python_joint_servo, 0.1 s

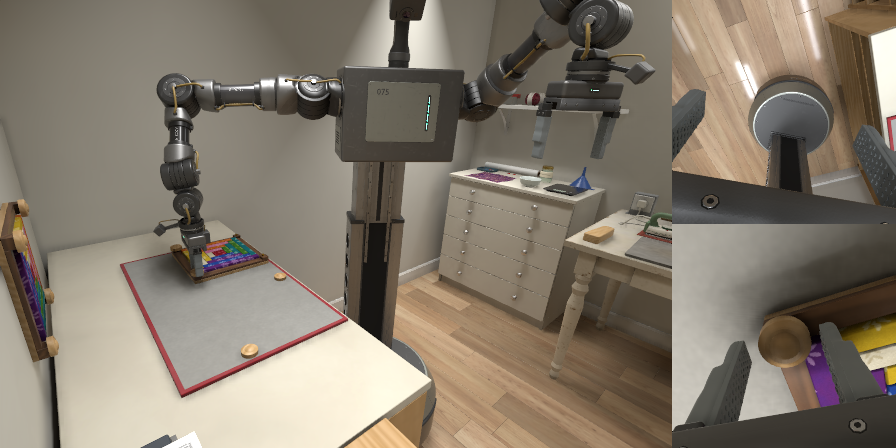R joints 43 93 -100 104 -33 -9 -21, 199 -614 55, 0 0 -100, -90 -44 0, 52. L joints 129 12 -127 79 -72 42 151, 589 183 469, 0 0 -100, 0 -100 0, 110. Torso joints 860. Base. Camera 1197 -325 562, -93 12 -35, 12 99 3
right.servo_j([0.754, 1.629, -1.750, 1.815, -0.580, -0.161, -0.366])
right.gripper.move(0.052)
left.servo_j([2.253, 0.211, -2.213, 1.375, -1.252, 0.741, 2.634])
left.gripper.move(0.110)
torso.move(0.860)
base.move(0.000, 0.000, 0.000)

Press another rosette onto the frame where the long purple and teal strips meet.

right.servo_j([0.769, 1.645, -1.727, 1.840, -0.620, -0.165, -0.356])
left.servo_j([2.253, 0.212, -2.212, 1.376, -1.252, 0.740, 2.635])
